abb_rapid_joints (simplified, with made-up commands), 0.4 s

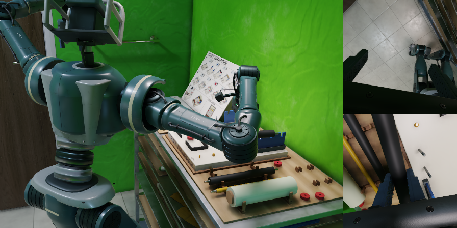R joints 108 104 -87 124 -82 109 -110, 266 -451 148, 1 0 -100, 76 65 1, 25. L joints 2 133 11 94 134 -97 11, 356 412 328, 0 0 -100, 0 -100 0, 110. Torso joints 356. Base. Camera -768 -771 640, 80 46 -37, 51 -86 3
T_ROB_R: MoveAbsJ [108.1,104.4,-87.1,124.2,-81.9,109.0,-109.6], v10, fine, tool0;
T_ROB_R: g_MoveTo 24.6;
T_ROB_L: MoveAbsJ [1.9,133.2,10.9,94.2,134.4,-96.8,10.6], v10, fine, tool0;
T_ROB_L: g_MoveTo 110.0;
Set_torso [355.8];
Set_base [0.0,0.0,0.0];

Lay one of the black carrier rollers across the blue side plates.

T_ROB_R: MoveAbsJ [105.3,92.9,-86.4,113.9,-83.0,107.7,-90.3], v150, fine, tool0;
T_ROB_R: g_MoveTo 13.6;
